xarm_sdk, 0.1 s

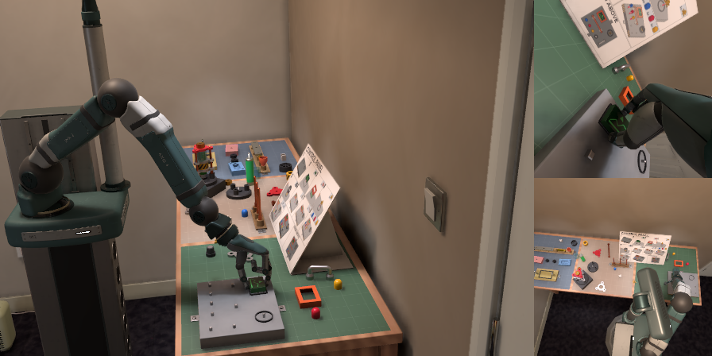R 292 555 46, 34 5 -94, -1 100 5, 21, tips 14 21 125, 15 70 126, 6 45 63. Base. Camera 1631 443 867, -93 10 -36, 13 99 -4
arm.set_servo_cartesian([291.8, 554.9, 46.0, 177.2, 19.6, 179.7])
arm.set_gripper_position(190)
arm.move_thumb(13.9, 21.2, 124.5)
arm.move_index(14.7, 70.3, 125.5)
arm.move_middle(6.3, 45.0, 63.0)
base.move(0.0, 0.0, 0.0)

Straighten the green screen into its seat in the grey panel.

arm.set_servo_cartesian([291.8, 552.3, 44.8, 177.3, 19.6, 179.7])
arm.set_gripper_position(59)
arm.move_thumb(16.5, 37.6, 120.9)
arm.move_index(17.2, 53.3, 121.3)
